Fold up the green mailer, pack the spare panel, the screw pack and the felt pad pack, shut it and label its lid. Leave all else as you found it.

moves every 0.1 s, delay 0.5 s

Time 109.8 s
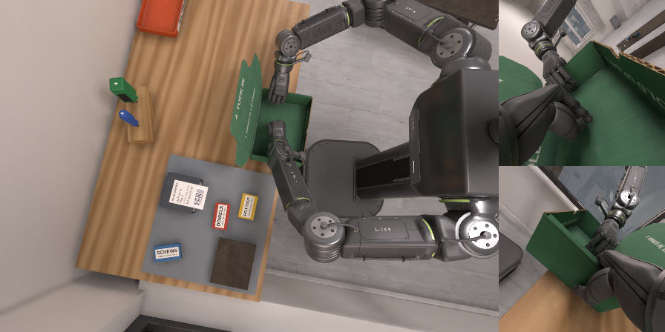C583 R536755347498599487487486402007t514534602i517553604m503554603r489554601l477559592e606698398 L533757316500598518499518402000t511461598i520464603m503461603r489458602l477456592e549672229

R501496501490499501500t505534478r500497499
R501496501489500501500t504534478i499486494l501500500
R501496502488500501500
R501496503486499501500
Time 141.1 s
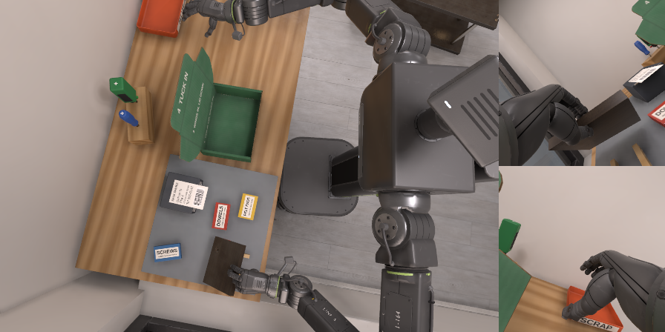C583 R465709388441580491423448537068t513499604i518580606m504580606r489580602l477578591e580693408 L493723201435575513574566485010t511480604i519458605m505457604r491464547l482465543e582656160

L488479525498509488500
L496483535499515491500t508462482
L504488542501520496500
L509493545502523500500
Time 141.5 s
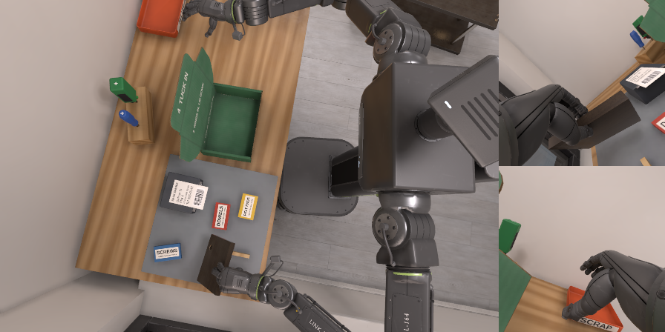C583 R465709388441580491423448537068t513499604i518580606m504580606r489580602l477578591e581693408 L484713205455589509587546482009t510480604i519458605m505456604r491464547l482465543e582652160

L511496546502524502500
L512498546502523503500
L512498546502523503500
L512498545503523503500
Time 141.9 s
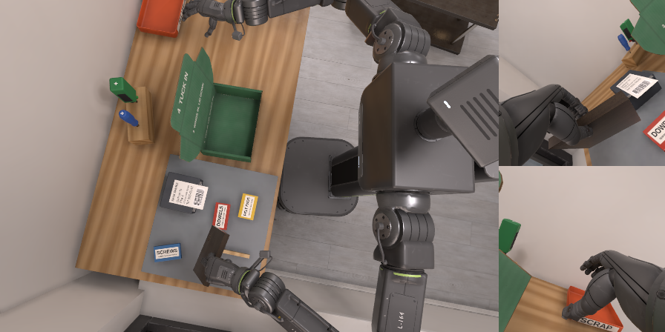C583 R465709388441580491423448537068t513499604i518580606m504580606r489580602l477578591e581693408 L480707214469594511590533471010t511480604i519458605m505456604r491464547l482465543e577659161

L512497545503523502500
L512498545503523502500
L512498545502523503500
L511498545502523503500
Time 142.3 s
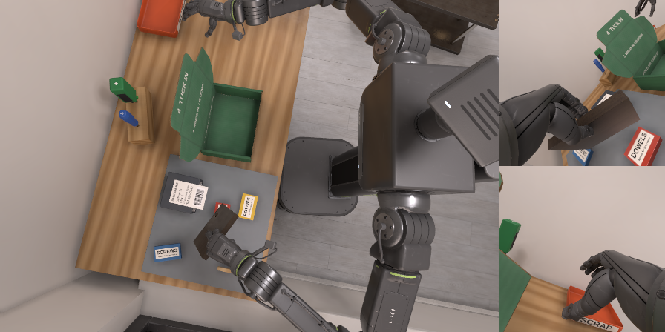C583 R465709388441580491423448537068t513499604i518580606m504580606r489580602l477578591e581693408 L484706231472594521577535447010t511480604i519458605m505456604r491464547l482465543e573670162

L511497545502523503500
L511497546503523502500t508462481m499515490
L509498547504523502500
L507500548505523502500
